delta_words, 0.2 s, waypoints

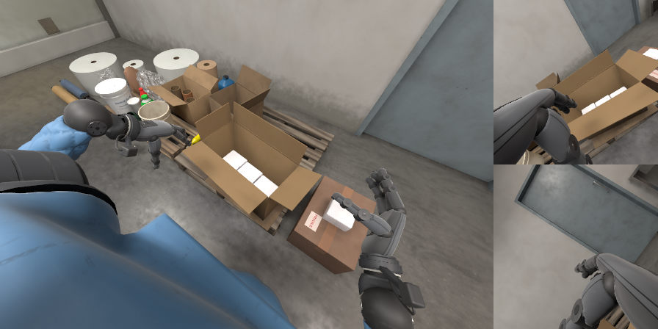R 246 343 184, -44 -16 88, 90 -4 44, 96, tips 17 -13 122, 29 106 124, 6 107 125, -18 107 121. L -232 424 348, 0 100 0, -59 0 -81, 96, tips 17 13 122, 29 -106 124, 6 -107 125, -18 -107 121. Camera 1134, 0 81 58, 100 0 0

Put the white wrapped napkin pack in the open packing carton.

L right 0
